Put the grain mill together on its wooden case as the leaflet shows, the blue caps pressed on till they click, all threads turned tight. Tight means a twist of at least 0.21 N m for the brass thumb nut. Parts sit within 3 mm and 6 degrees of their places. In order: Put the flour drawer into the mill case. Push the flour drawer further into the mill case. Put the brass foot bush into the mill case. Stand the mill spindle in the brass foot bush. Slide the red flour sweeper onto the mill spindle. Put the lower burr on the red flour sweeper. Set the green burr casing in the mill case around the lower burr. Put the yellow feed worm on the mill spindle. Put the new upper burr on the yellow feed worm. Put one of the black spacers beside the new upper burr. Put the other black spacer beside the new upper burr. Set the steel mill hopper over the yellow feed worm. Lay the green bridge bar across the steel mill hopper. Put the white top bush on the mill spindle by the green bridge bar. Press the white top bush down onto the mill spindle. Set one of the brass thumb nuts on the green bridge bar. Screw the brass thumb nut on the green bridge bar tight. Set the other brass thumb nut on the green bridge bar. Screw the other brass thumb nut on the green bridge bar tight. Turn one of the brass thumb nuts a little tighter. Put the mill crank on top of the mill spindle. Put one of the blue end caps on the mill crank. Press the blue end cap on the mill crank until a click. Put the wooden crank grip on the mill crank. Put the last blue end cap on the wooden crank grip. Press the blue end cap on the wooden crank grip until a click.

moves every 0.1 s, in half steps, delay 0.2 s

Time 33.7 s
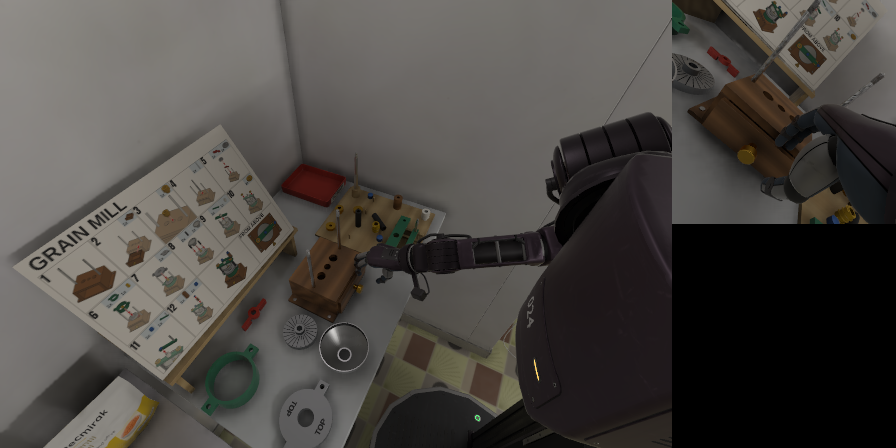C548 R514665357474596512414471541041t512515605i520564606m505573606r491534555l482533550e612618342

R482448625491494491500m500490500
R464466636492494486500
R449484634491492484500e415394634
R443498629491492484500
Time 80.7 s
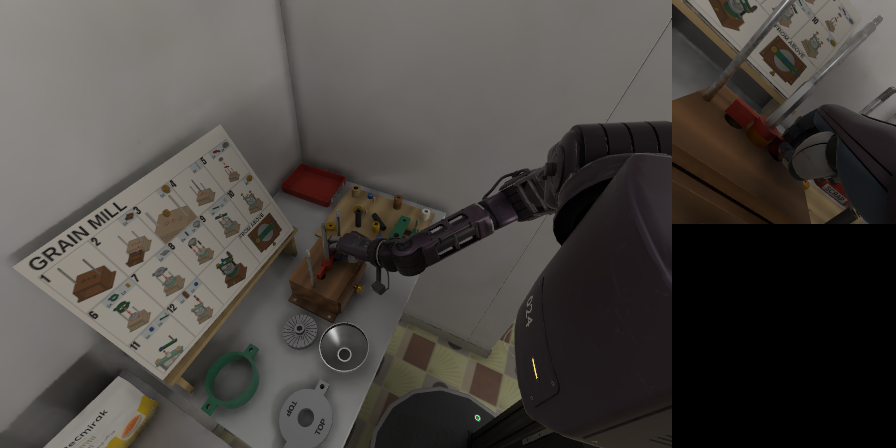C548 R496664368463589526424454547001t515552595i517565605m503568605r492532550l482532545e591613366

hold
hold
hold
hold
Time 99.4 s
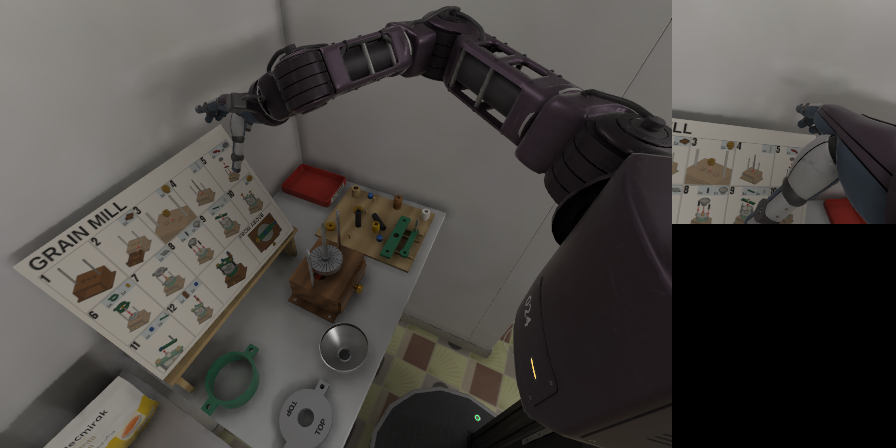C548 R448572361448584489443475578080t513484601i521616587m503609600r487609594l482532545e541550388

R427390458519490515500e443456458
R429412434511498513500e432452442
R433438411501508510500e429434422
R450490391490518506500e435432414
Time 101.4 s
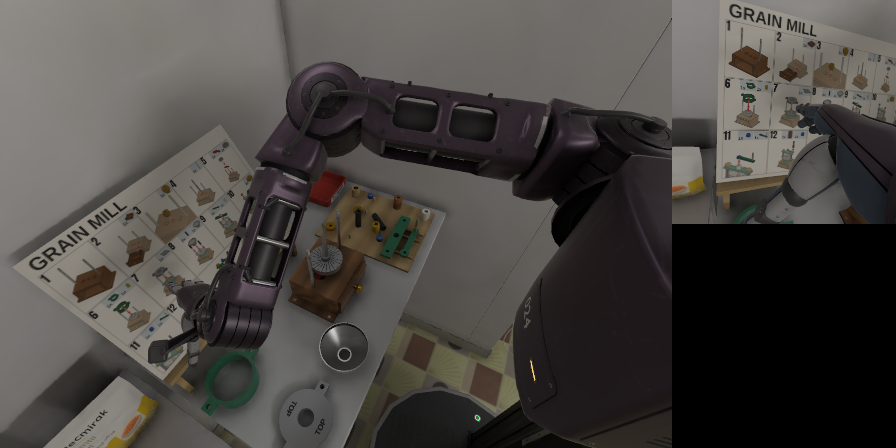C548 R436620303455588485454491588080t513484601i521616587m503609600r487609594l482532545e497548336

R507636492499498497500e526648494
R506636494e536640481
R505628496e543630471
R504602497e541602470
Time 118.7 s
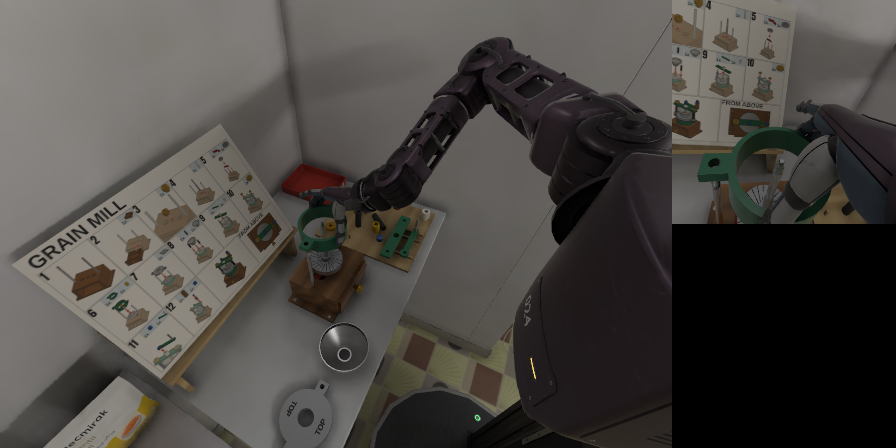C548 R487626363455587481445489583080t506482599i522616586m502592606r488590602l482532545e566563394

hold
hold
R499498497
R497498496
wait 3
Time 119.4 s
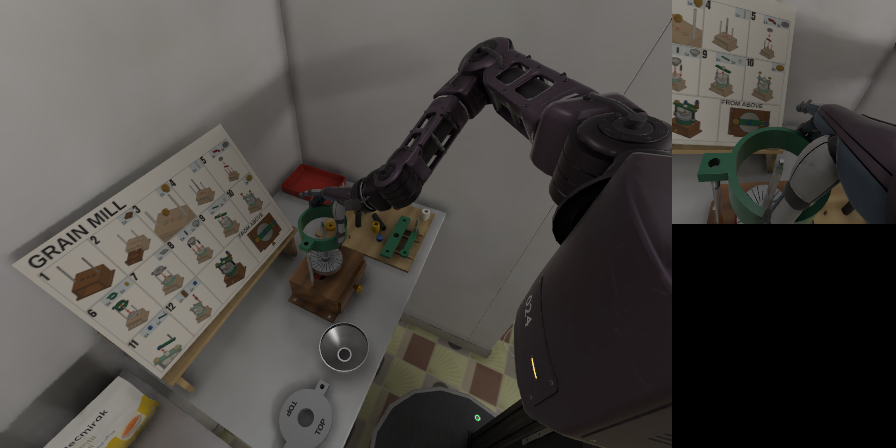C548 R487626363455587481445489583080t506482599i522616586m502592606r488590602l482532545e565563394

hold
R502502496500502500500
R504508497
R504512497
R501512498
R502510496
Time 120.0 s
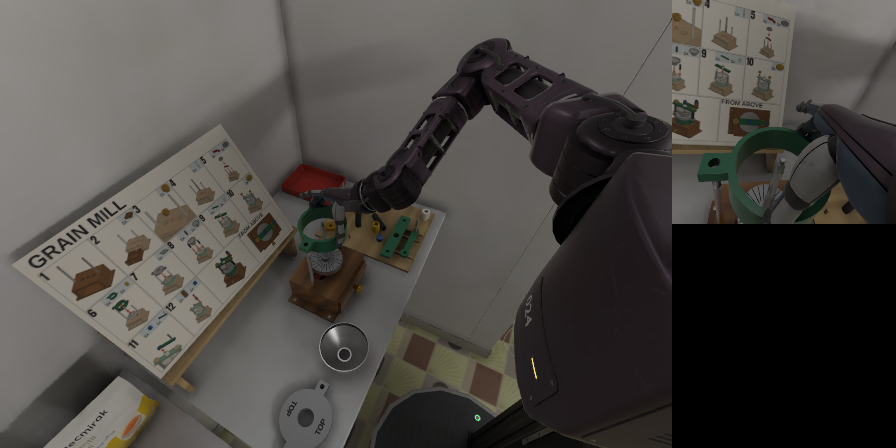C548 R487627363455587481445489583080t506482599i522616586m502592606r488590602l482532545e565564393

R501510498
R501510498
R499510497
R499510497
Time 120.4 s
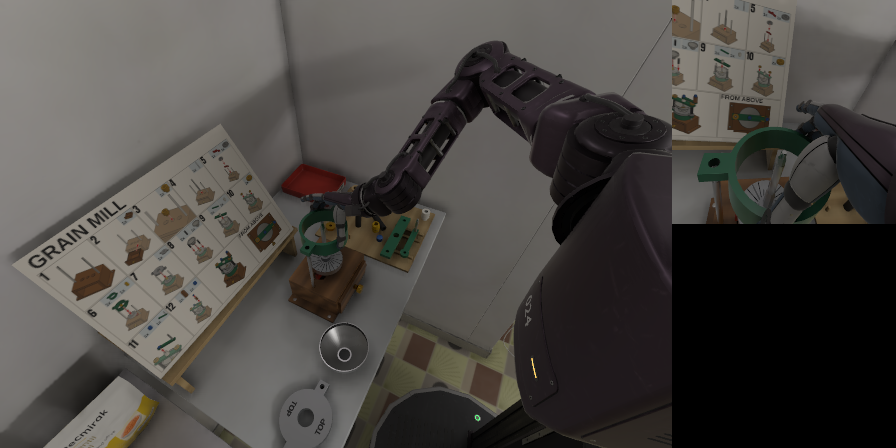C548 R488629363455587481445489583080t506482599i522616586m502592606r488590602l482532545e564565393

R499510497
R501510498
R501510498
R501510498
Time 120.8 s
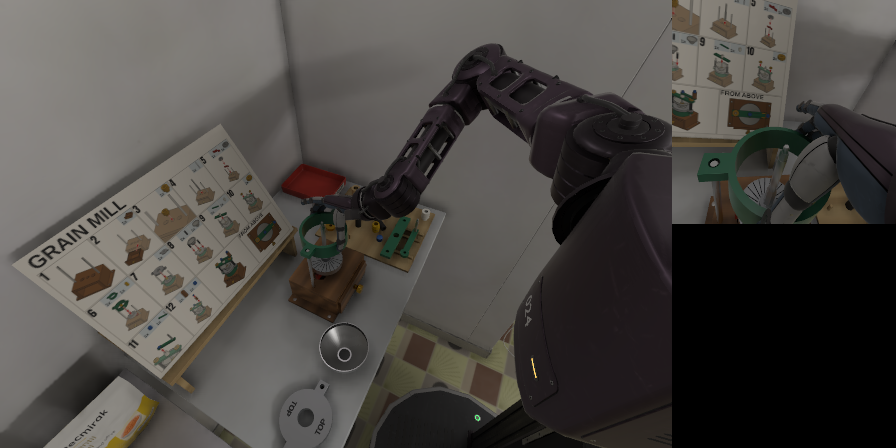C548 R487631363455587481445489583080t506482599i522616586m502592606r488590602l482532545e563566393

R501510498
R501508498
hold
hold
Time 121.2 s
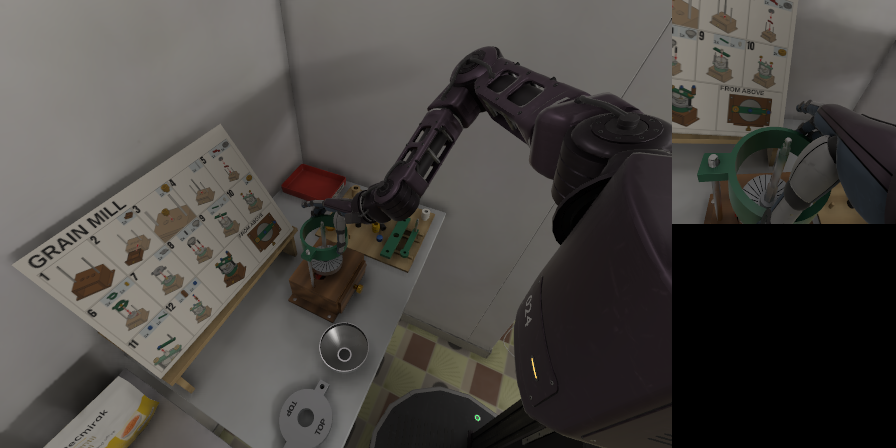C548 R487634363455587481445489583080t506482599i522616586m502592606r488590602l482532545e563567393

hold
R500504496505500503500
R500510496511500506500
R502520496
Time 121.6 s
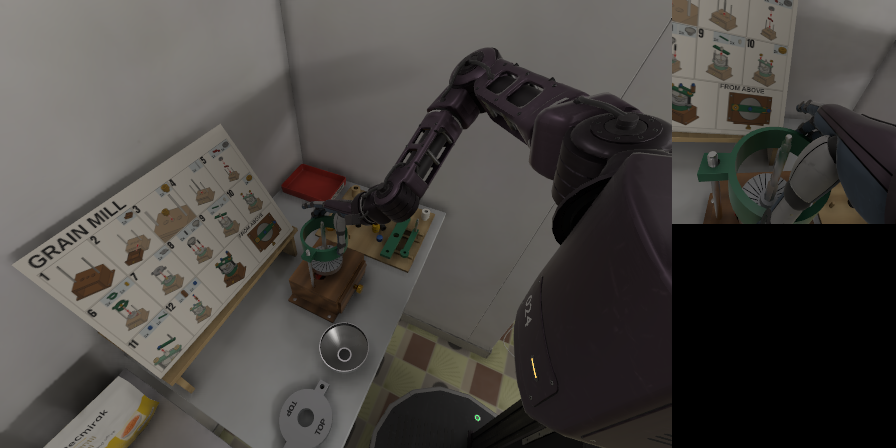C548 R487635363454587481445489583080t506482599i522616586m502592606r488590602l482532545e562567393

R502526496
R501538498
R499544497
R501544498
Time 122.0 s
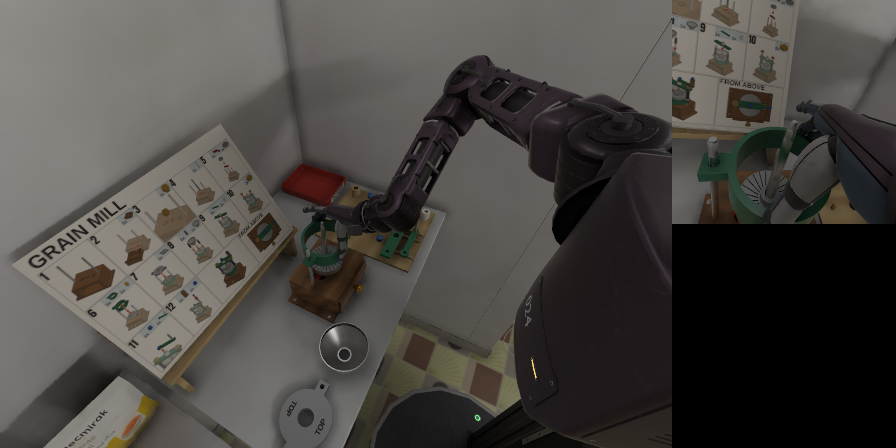C548 R488639363452587485446484582080t506482599i522616586m502592606r488590602l482532545e560570392

R501538498
R501530498
R499526497
R499526497e501522494
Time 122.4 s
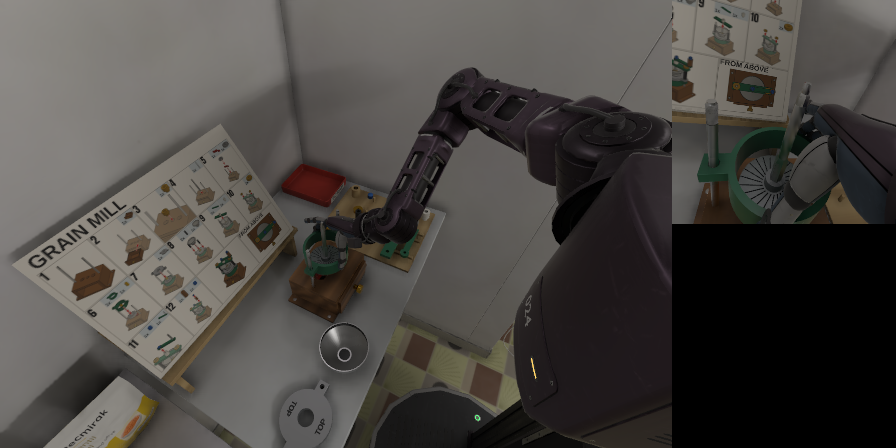C548 R487648363452587485446484582080t506482599i522616586m502592606r488590602l482532545e558575391

R501530498e507528492
R503530499498500499500
R500526500496500498500
R498520499495500497500
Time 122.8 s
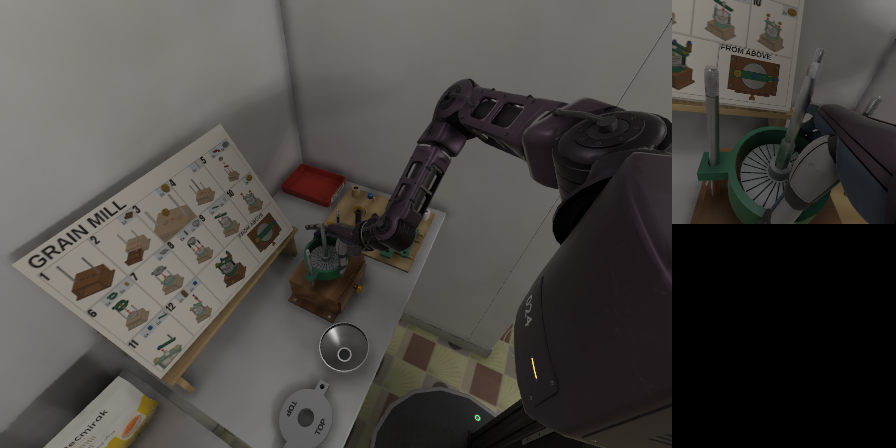C548 R487654363452587485446484583080t505482599i522616586m502592606r488590602l482532545e557579389

R500516500495502497500
hold
R500502500498500499500
hold
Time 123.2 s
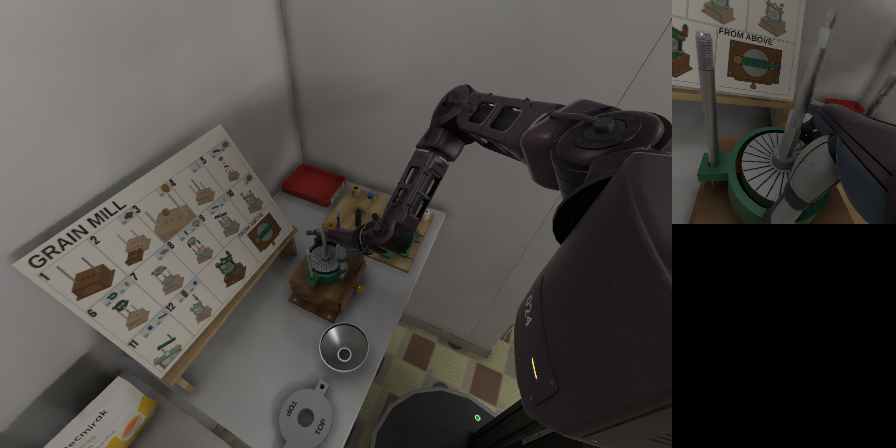C548 R487658363454587482446488583080t505482599i522616586m502592606r488590602l482532545e557581389

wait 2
Rt515494498m500514496r498514494
Rt523495498m500520492r497519491
R500500500t526496498m500520491r496518491
Rt513498498m500514493r495517488
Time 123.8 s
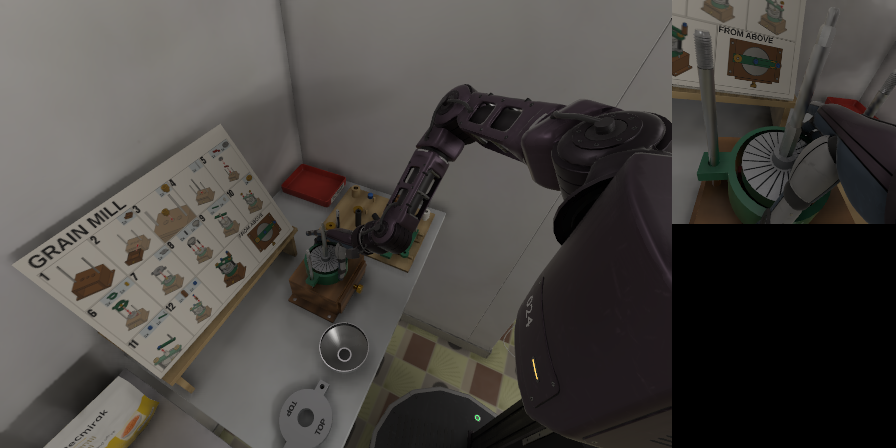C548 R487658363454587482445489583080t507481599i522616586m502593606r488591602l482532545e557581389

R502500501t493498499m500502500r496516486
Rt485498500m500497503r497513488
Rt486500500m500495503r501503497
Rt492500500m500497502r502497502
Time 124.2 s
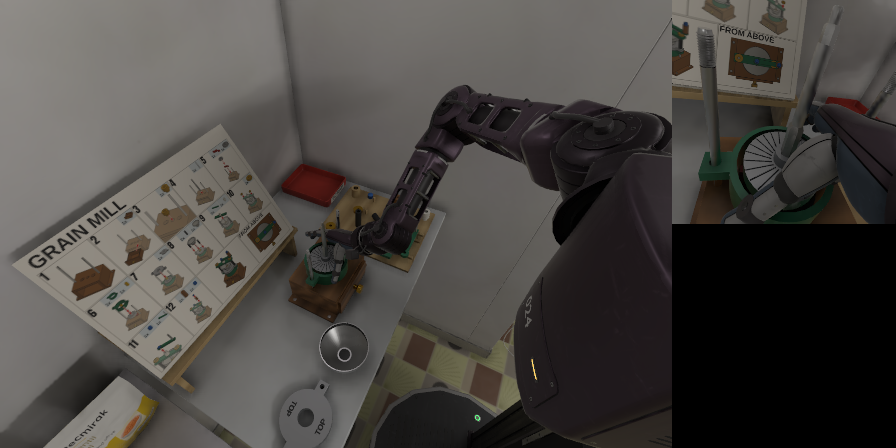C548 R487658362454587482445489583080t528477597i522616586m502615597r484616588l482532545e556581388

Rt495499499
Rt495501500
Rt494502500
R504498502t498502501r499501499
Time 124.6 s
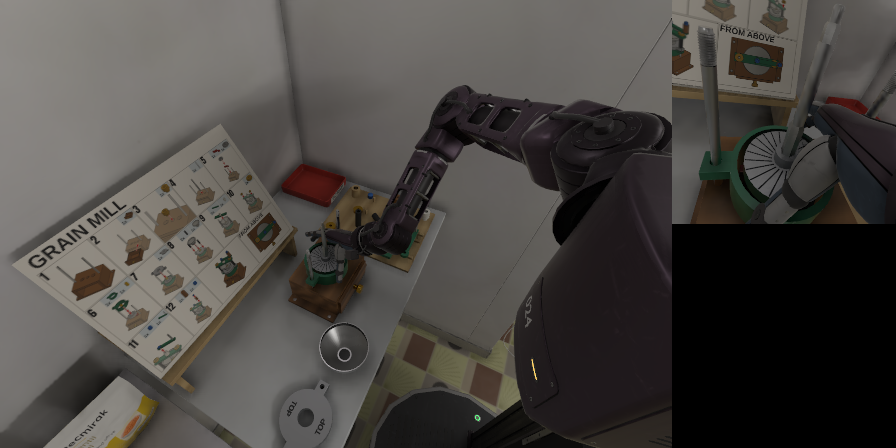C548 R487658362454587482445489583080t515476597i522616586m502610601r485617586l482532545e556581388

Rt505501501r500501499
Rt505501501r500502499
R503490499t505501500
R502476496t504500500
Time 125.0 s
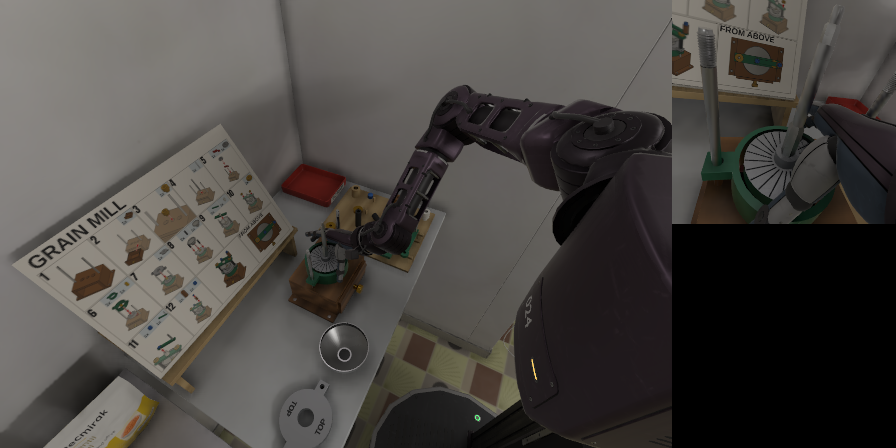C548 R487658362454587482445489583080t513477597i522616586m502609601r486617586l482532545e556581388

R501450494t497499500r500500499
R501426494r500501499
R500408496t495499500
R499400497r500501499e528450515
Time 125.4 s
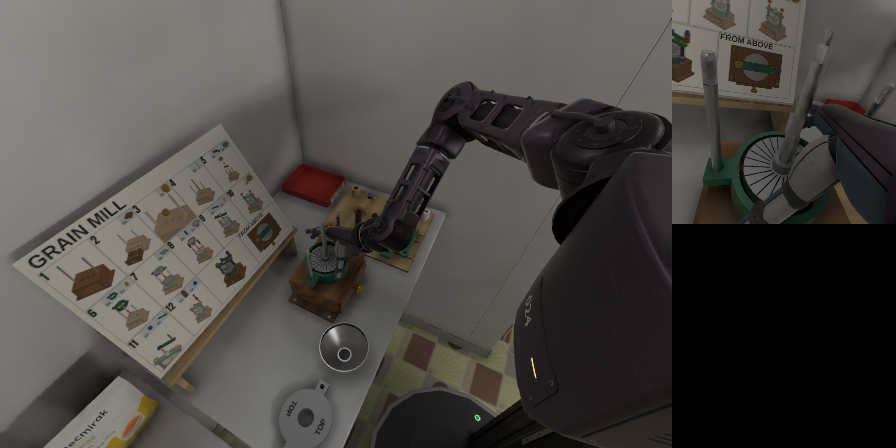C548 R487655362454587482445489583080t519477598i522616586m502609601r486618586l482532545e558579389

R499398497e529450514
R499400497m501500499e530452512
R499408497
R499424497
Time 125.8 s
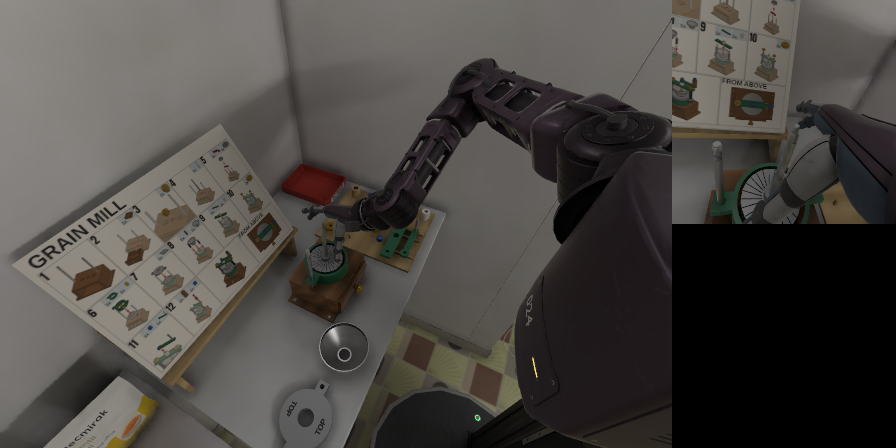C548 R487637362454587482446489583080t514480600i522616586m502609601r486619584l482532545e563570392

R499450497
R499476497
hold
R499498497
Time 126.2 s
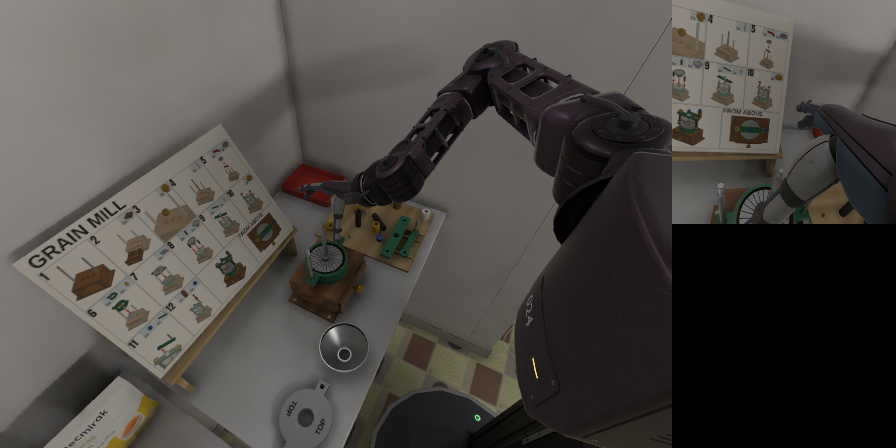C548 R487620362454587482445489583080t514479599i522616586m503609600r486619584l482532545e567564394

hold
R502502501t499516506i495485511m500477506r501480513l500501505
R514514519500502500500t499523506i491453519m501439491r503437511
R531528542499504497500t499521505m502432460r505418481
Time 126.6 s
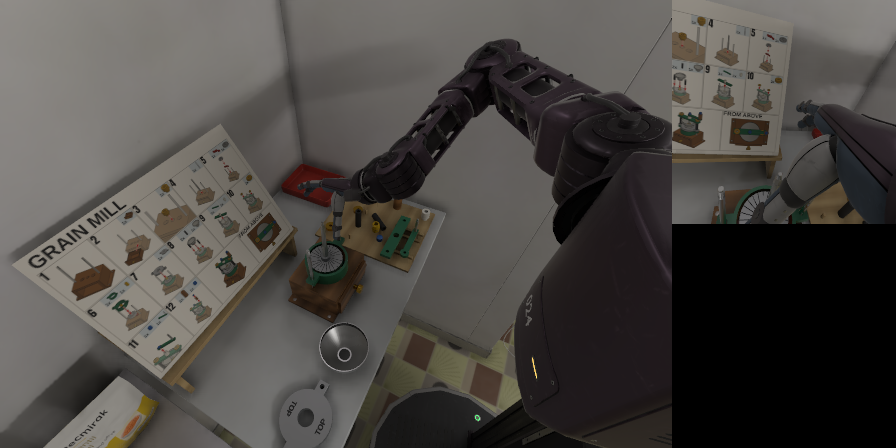C548 R487619362454587482445489583080t514478599i522616586m503609600r486619585l482532545e568564394

R550546566498506495500t500514501i496468507r505439457
R562558582498510495500t500508500i499483501
R570568589500514491500t500505500i500494500
R570570589500516488500t500505500i500495500
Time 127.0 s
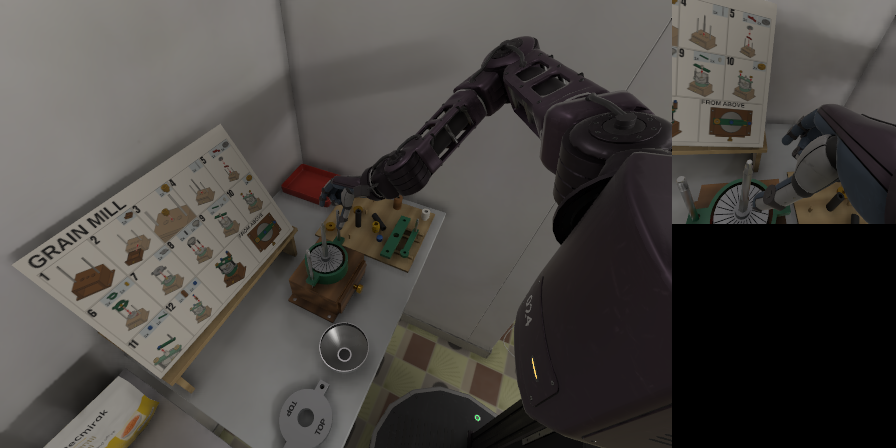C548 R494626371456588482448491585038t513502605i513569605m505537566r491534565l482533550e575563394

R570574589501516485500t500508500i500497500
R568576583503516486500t500510500
R567586578502518488500t500502500i500496500
R564596570498520492500t501517497i502481495m500500498r500500498l500500498
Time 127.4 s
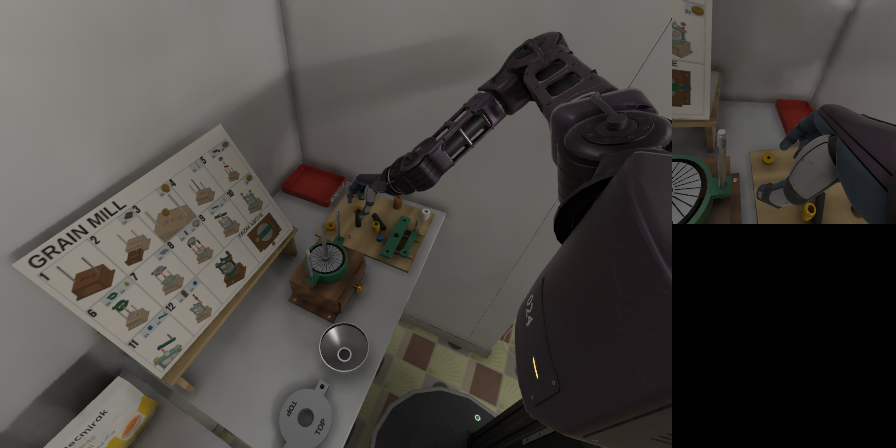C548 R506638387460590486455494589029t513508605i513563605m505537562r492534555l482533550e586562392

R553602557493518496500t500505499i500495499m500500501r499500500l501500500
R542602544491514500500t501522495i502484495m500500499r500500499l500500499
R527588526495510502500t499496501i499511503m500500501r500500501l500500501
R513564509
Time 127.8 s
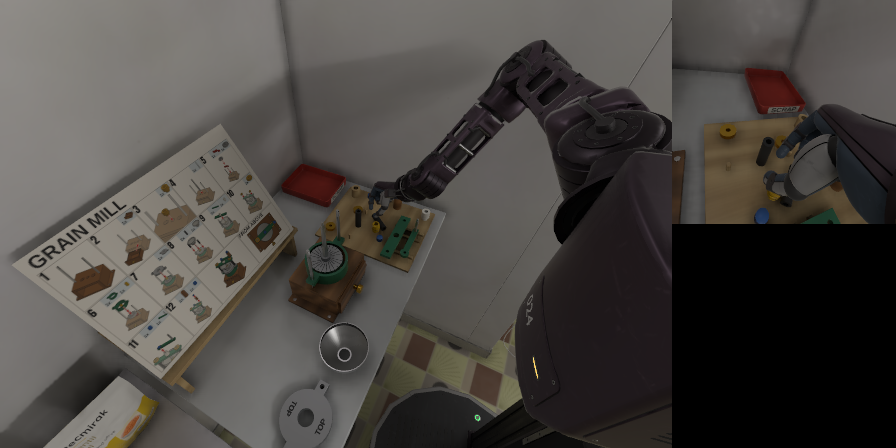C548 R520659403463592489467498594010t513521603i514552603m505536562r491534555l482533549e584565392

R503536499500502500500t499489502
hold
hold
hold
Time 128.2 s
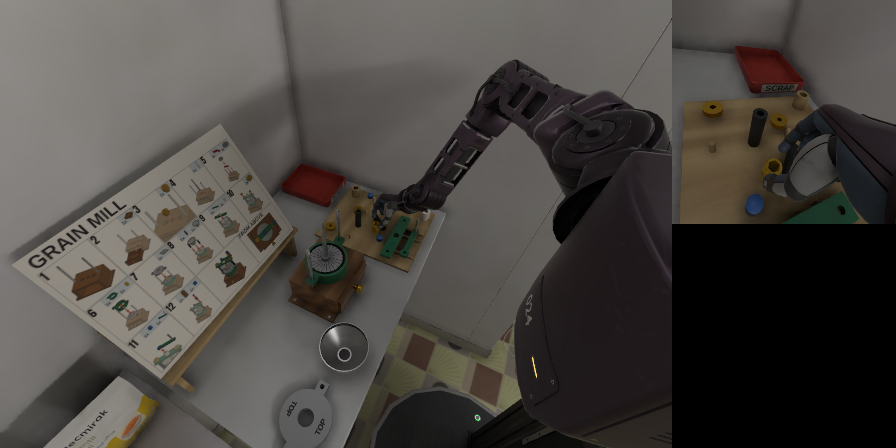C548 R522671405463592488470500595018t512518604i513561606m505536562r492534555l482533550e578572392

R500498500
R499504502
R498514504
R497522501
R498522499
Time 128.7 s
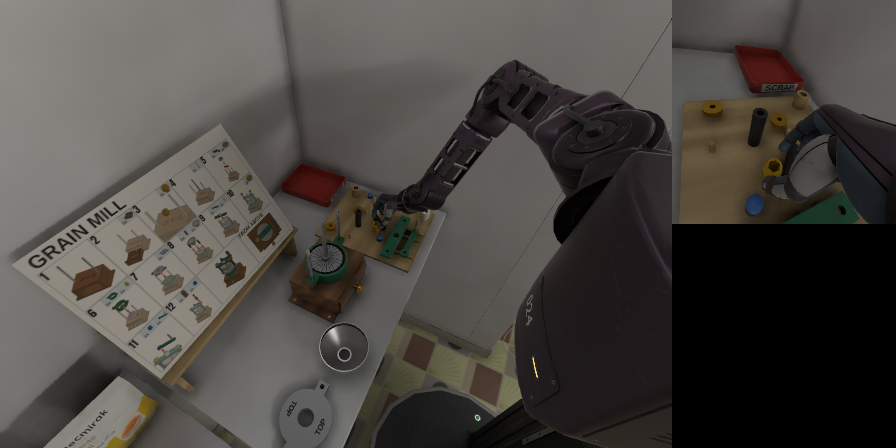C548 R523671405463592488470500595019t512517604i513561606m505536562r492534555l482533550e578573392

R499516497
hold
hold
hold
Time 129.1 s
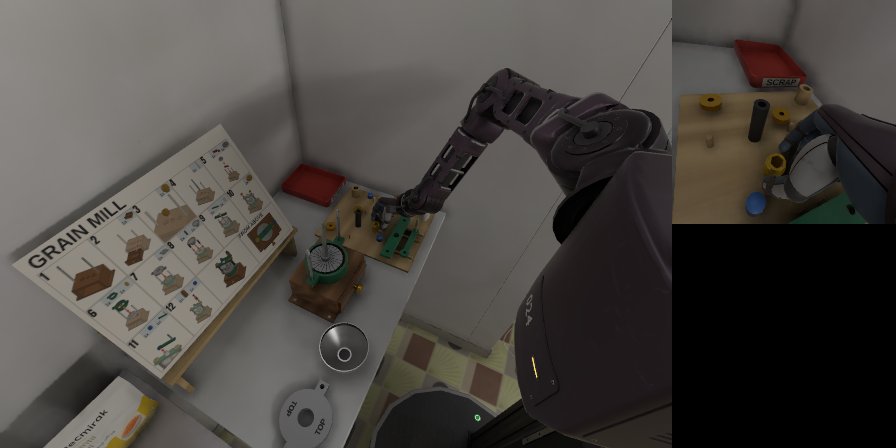C548 R522675406463592488470500595019t512517604i513561606m505536562r492534555l482533550e576576391

Rt501505500i500494499
hold
Rt500505500i500494500
Rt500504500i500496500
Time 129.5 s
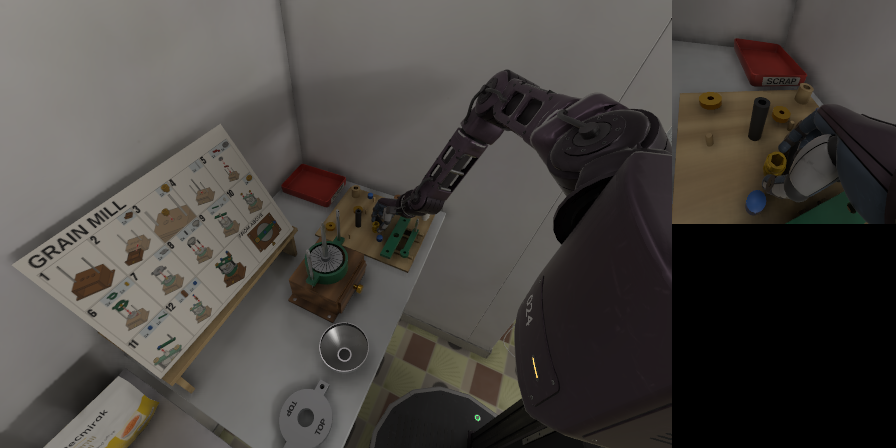C548 R522675406463592488470500595016t513519604i513559605m505536562r492534555l482533550e576576391

Rt500504500i500496500
Rt500501500i500498500
Rt500505499i500494499m500500499r500500499l500500499
Rt500508497i501491497m500500497r500500497l501500498
R498490499
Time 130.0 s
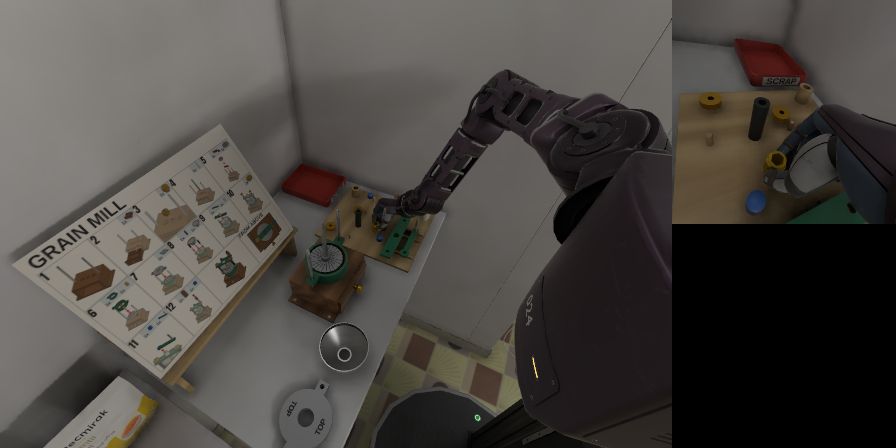C548 R522675406463592488470500595010t513523605i513555606m505536562r492534555l482533550e576576391

R497470496501498498500t501510497i502490497m500500497l501501498e521484503
R490440492499490497500t501510498m500500497r500500498l501500498
R482410483498476495500r500500498
R470386476499462493500m500500497r500500498l500500498
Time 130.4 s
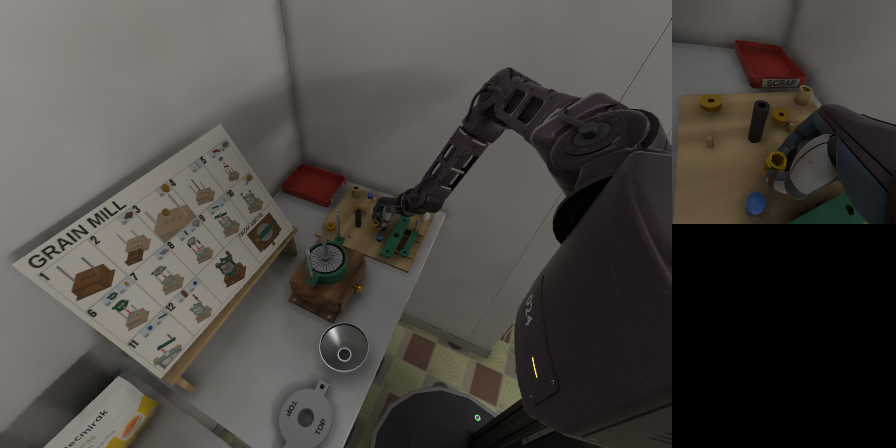C548 R522673406463592488470500595009t512523604i513553605m505537559r492534553l483533548e578575392

R463378468499454490500
R458374463497450489500m500500498r500500498l500500498
R454374459497446489500m500500498r500500498l500500498
R450374454499442490500
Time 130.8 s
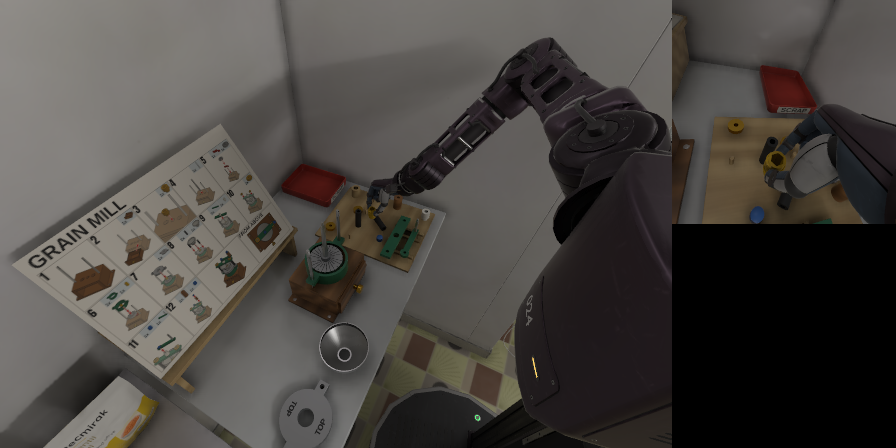C548 R518653402471594481450503587009t512523604i513553605m505537556r492534551l482533546e588563392

R447378446499440493500
R445384438499438493500m500501499r500501499l500501499
R442396427498438495500
R439412423496436498500
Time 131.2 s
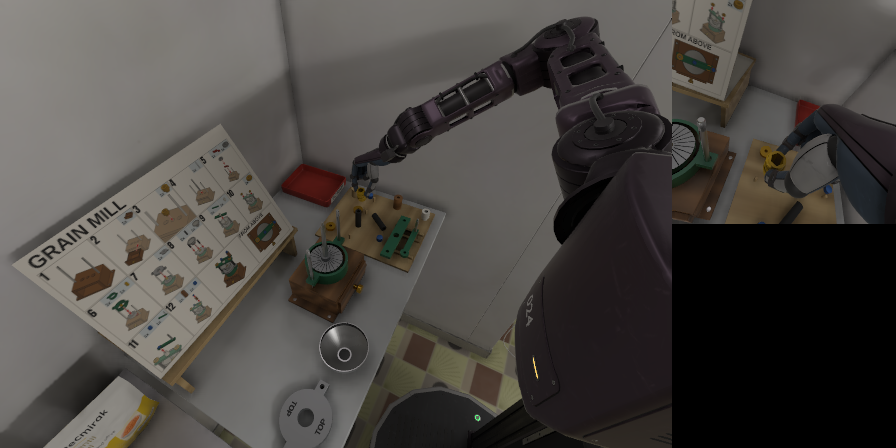C548 R509629393487595472423508563009t512523604i513553605m505537554r492534549l482533544e593556391

R443436425495436502500
R447460430493438505500t502510498r499501499l500501499
R453484436492440507500
R458502440491440509500e436538504
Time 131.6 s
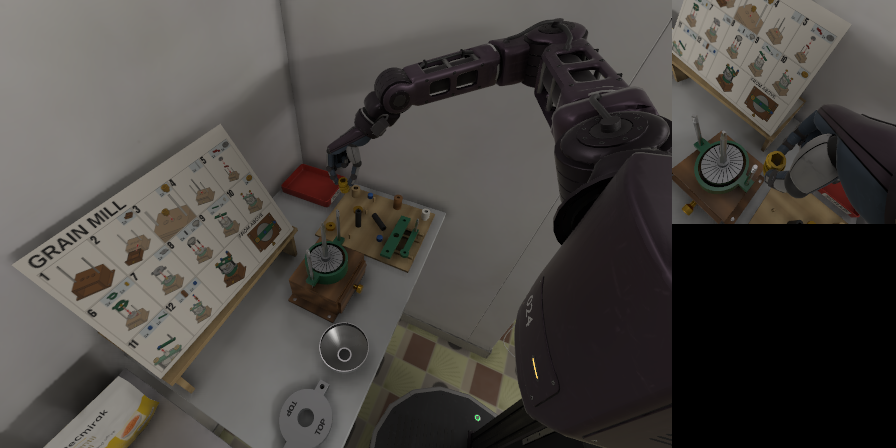C548 R498611379501595468404510525009t512523604i513553605m505538553r492534548l482534543e586557393

R463516448490440510500
R471528457491448509500
R480536471493462508500
R489536483497478505500
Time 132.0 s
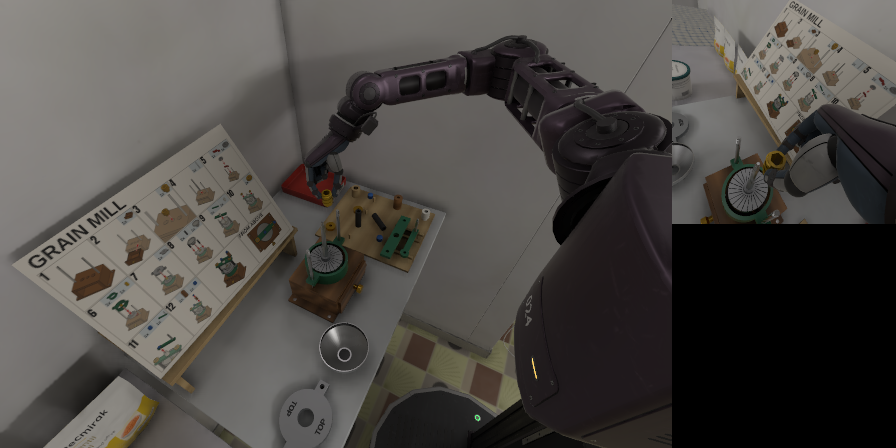C548 R490610368510593464401505484009t513524605i513554605m505538553r491535547l482535542e574564394

R498522492
hold
R502500496500500500500
hold
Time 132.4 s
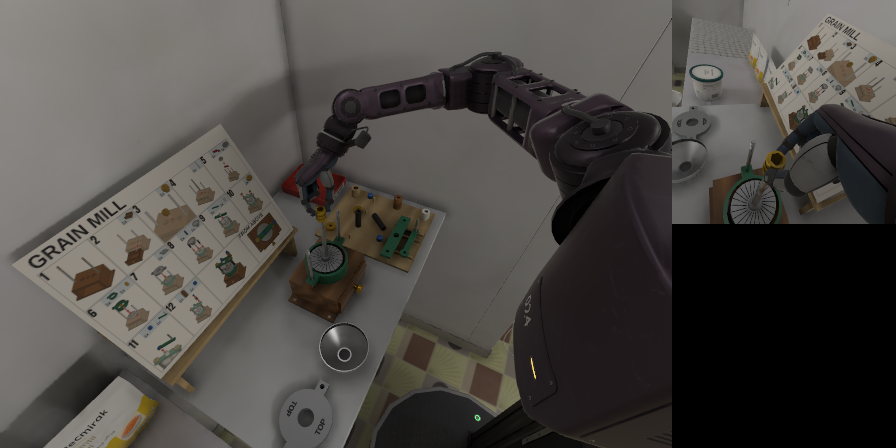C548 R487616364513592463406500466009t513524605i513554605m505538553r491535547l482535542e568569393

hold
R501500498500504500500
R501500498500510500500
R503502499500514500500
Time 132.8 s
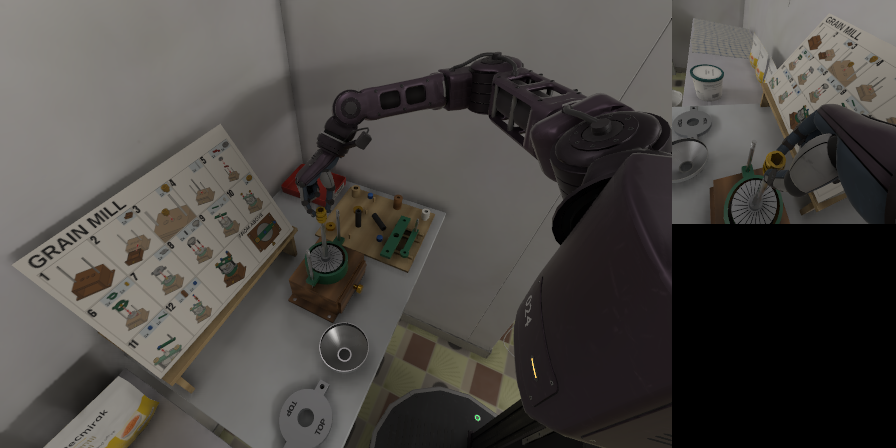C548 R487616364513592463406500466009t513524605i513554605m505538553r491535547l482535542e568569393

R503502499500516500500
R502510496500512500500
R502520496
R501530498503502499500
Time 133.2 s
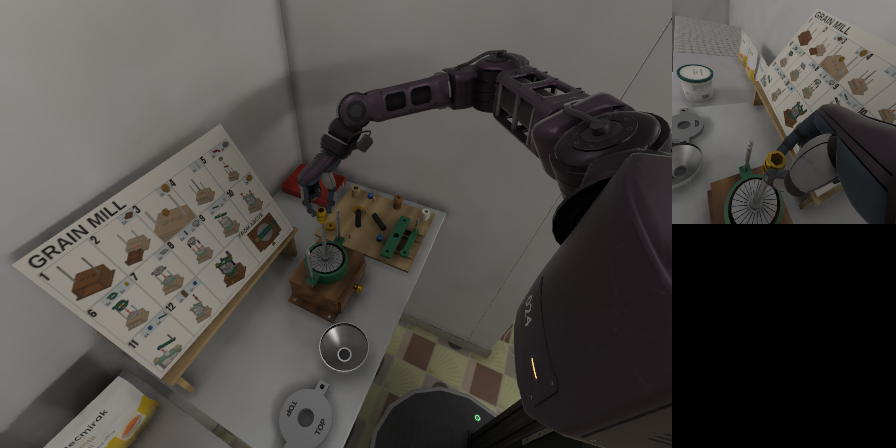C548 R488617364510592462403500475009t513524605i513554605m505538553r491535547l482535542e570568393

R500536500
R499546497
R499558497
R501564498
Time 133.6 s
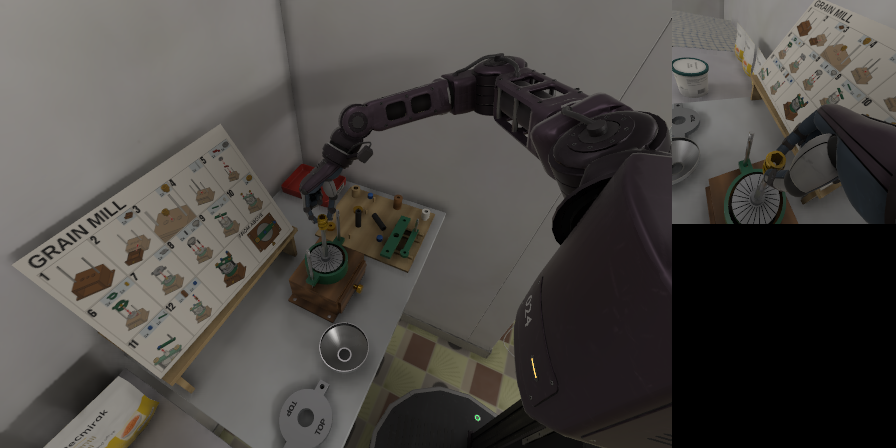C548 R488622364510592463403501476009t513524605i513554605m505538553r491535547l482535542e570570393

R501560498
R501546498
R501530498
R501520498500500500500
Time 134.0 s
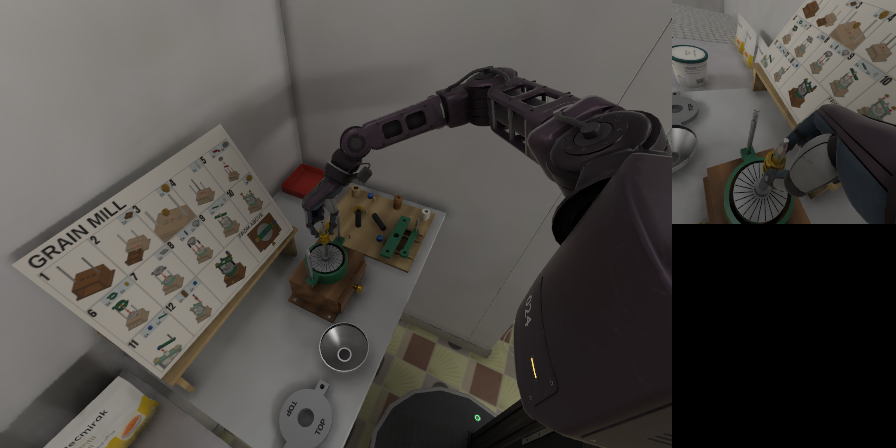C548 R488635364510592463403501476009t513524605i513554605m505538553r491535547l482535542e569574392

R499518497
R499522497500494500500
R499528497500488500500
R500528496500488500500
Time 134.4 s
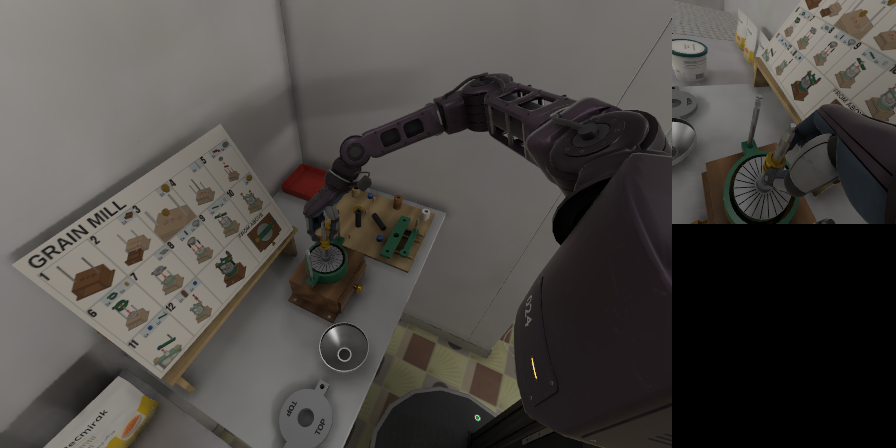C548 R488639364510592462403501476009t513524605i513554605m505538553r491535547l482535542e568577391

R499526497500490500500
R501522498
R501518498
R501512498
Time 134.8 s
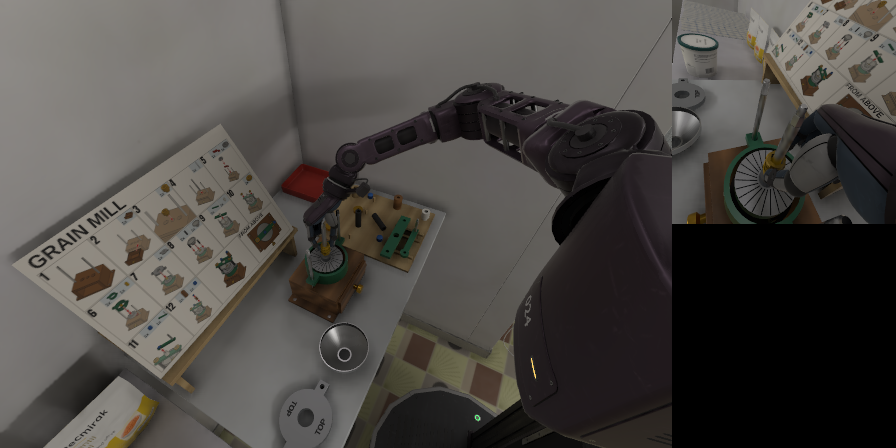C548 R488644364513592463405501469009t513524605i513554605m505538553r491535547l482535542e565581390

Rt500509498r500501500
hold
hold
Rt500506499i501494499
R501502498t500501500i500499500
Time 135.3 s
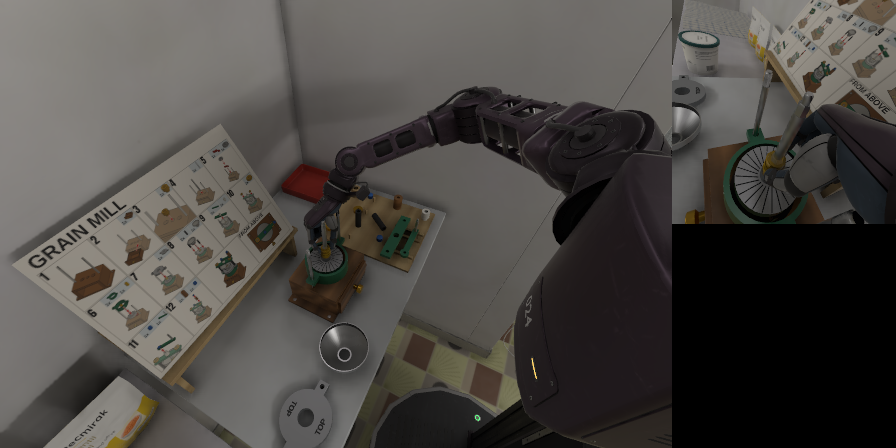C548 R488647364513592463405500468009t514524605i513554605m505538553r491536547l482535542e565582389

Rt500498500i500502500
R501500498t500496500i500503500
Rt500496500i500503500
R499494497
R497480501i500502500m500500501r500499501l500500501
R493466505m500499505r500498503l500499503
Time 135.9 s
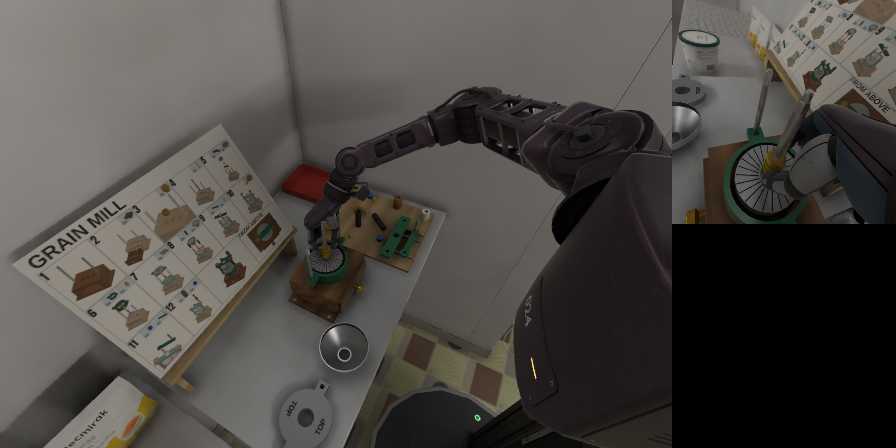C548 R488647364513592463405501468014t513520605i513557606m505538553r491536547l482535542e565582389

R490450510t499500500m500500505r500499503l501497504
R489440512i499501500m500500505r500499505l500499503
R489440512m500500505e498472508
R490448510r500499504l500500501
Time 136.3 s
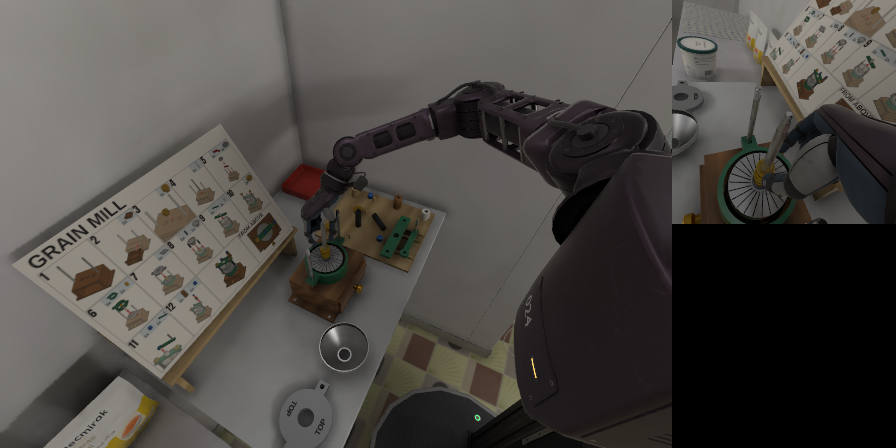C548 R486640366513592463405501468016t513519605i513559606m505537558r491535550l482533546e565580390

R493470505l501500501
R497488501r500500502
Rl500500501
Rl500500501
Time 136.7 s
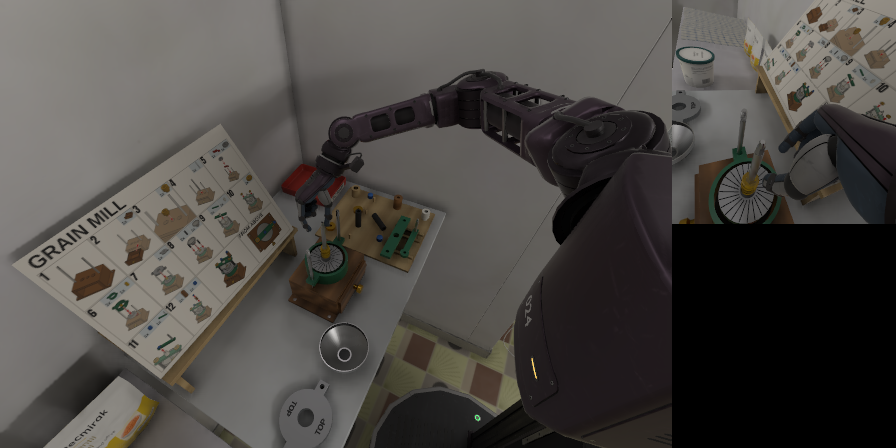C548 R485632368513592463405501468016t513519605i512560606m506537562r492533554l482533547e564576391

Rl500500501
Rl500500501
Rt500493500i504506500m499495502r500496503l501498498
Rt500480500i505519500m499499506r500500508
Rt501472499i505520500m499504511r499503511
Rt501474497i503520498m500505512r499504511l500500499
Rt501482496i503520495m500507511r499505511
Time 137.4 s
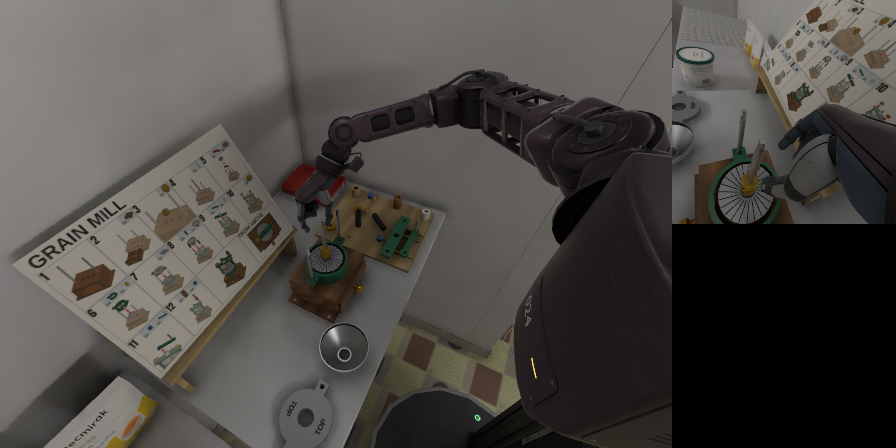C548 R484632368513592463405501468025t512512605i515567606m505534564r492531559l482532547e564576391

Rt500491497i502519493m500508511r499507511
Ri502517492m499510510r500508510
Ri502515491m500511510r499509510
Ri502514490m500512509r500511509
